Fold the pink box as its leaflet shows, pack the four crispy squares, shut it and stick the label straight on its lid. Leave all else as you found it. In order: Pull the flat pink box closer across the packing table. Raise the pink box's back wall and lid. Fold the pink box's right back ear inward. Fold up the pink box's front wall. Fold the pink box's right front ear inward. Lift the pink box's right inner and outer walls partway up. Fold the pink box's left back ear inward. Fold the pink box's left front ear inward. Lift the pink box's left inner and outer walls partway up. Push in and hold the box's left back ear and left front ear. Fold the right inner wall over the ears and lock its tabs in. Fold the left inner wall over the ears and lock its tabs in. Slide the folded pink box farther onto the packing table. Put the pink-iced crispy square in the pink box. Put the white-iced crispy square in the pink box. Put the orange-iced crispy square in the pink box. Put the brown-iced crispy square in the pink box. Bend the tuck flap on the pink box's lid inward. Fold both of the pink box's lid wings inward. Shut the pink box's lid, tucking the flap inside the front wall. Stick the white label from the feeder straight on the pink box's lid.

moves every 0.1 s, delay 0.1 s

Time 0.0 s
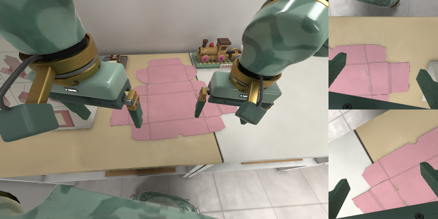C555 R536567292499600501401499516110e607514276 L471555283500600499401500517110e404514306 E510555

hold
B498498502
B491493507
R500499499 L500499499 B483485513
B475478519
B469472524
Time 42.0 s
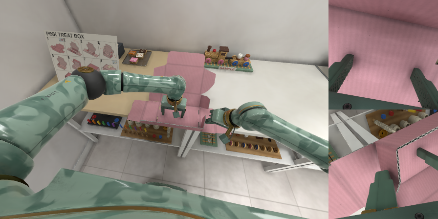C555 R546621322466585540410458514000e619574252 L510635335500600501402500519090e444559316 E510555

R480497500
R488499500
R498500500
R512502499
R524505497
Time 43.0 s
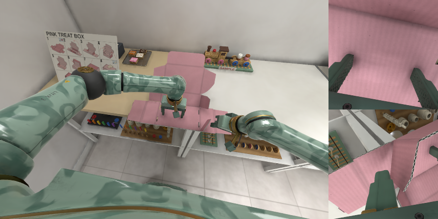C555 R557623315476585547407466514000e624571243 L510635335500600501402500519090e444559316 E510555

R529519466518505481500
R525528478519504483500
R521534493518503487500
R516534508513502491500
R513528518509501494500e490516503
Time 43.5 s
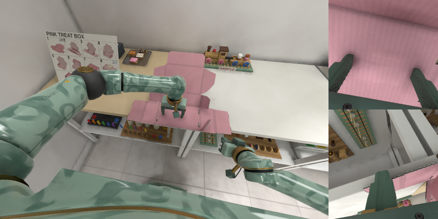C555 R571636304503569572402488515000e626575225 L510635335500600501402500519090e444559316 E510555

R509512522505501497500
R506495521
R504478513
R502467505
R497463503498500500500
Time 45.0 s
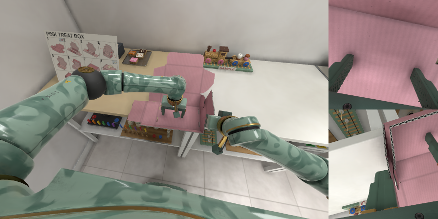C555 R548610317503580560402492515000e609585253 L510635335500600501402500519090e444559316 E510555

R495500503
R513501500503500500500
R527502498506500500500
R534505495e532480472
R532505491498500500500e530477477
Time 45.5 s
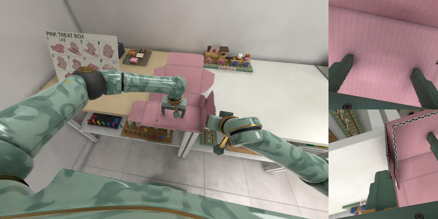C555 R554610316503577563401491515000e613584249 L510635335500600501402500519090e444559316 E510555

R521500482490500500500e520479490
R510494476484499500500
R503493482486499500500
R500496490492500500500
R499499496496500499500
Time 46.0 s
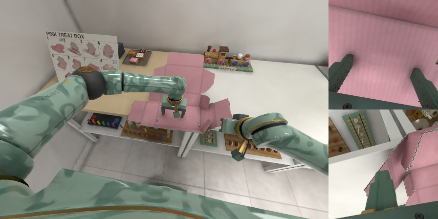C555 R562609307502588548401494515000e622573245 L510635335500600501402500519090e444559316 E510555

hold
hold
hold
R484497514490500500525 L489488501499501500478
R467494527480499500540 L478469505500501499460
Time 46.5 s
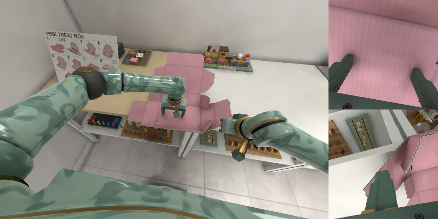C555 R561609307503589545401495516000e622573246 L510635335500600500402500519090e444558316 E510555

R458494534478498500540 L468461512501499494460
R458499532480499500540 L462467511501497489460
R461506531483499501529 L457474511502496485461
R463514531485499501516 L455481513502496483482
R467524529488500502500 L457491521501495481500
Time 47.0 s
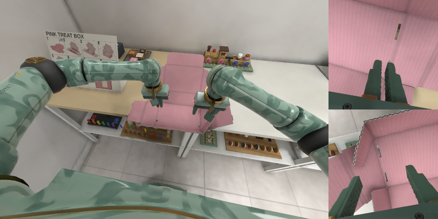C555 R540609325502599510401500514082e600571277 L491619340517598503403516515000e418551315 E510555

R473532525492500502506e457516512 L460499528500495479500
R483541517e466524499 L463506533499495478500
R491544510 L467510537498495478500
R497536504 L477515540498496479500
R500525501501500500500 L488519542499498480500
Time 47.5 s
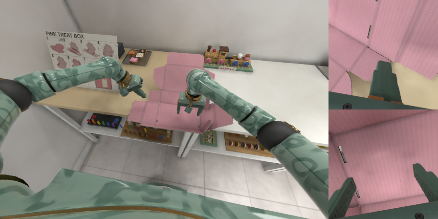C555 R530628335500600499401500514090e580578283 L471620357553585505415553506000e396557302 E510555

R502515500 L499521539499500482500
R501509499 L506521535500501485500
R501506499 L514519525500501488500
R501505499 L524515511
R501506499 L526510503
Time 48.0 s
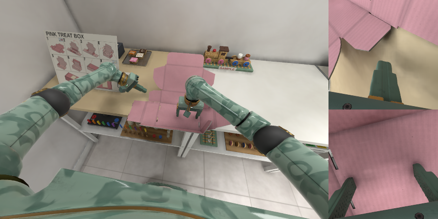C555 R530633335500600500401500514089e578581281 L473631374575567503433574504000e413570306 E510555

R501506499 L516504501
hold
L501500500
hold
hold
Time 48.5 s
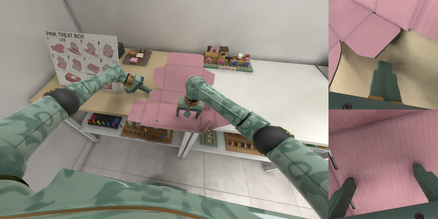C555 R530633335500600500401500514089e578581281 L478633375574567503433574505000e419571308 E510555

R501508499
R501509499 L500500499
R501510499 L502497490
L505494479500501500500
L506490474500502500500
L506487474500503500500
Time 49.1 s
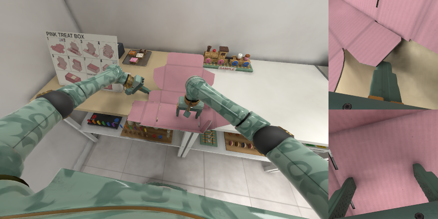C555 R530633336500600500401500514089e578581281 L479631370574567503433574505000e413572305 E510555

L508486475500503501500e477490494
L510486477500503504500
L514487480500503508500
L518489484501503510500
L522492490501502512500
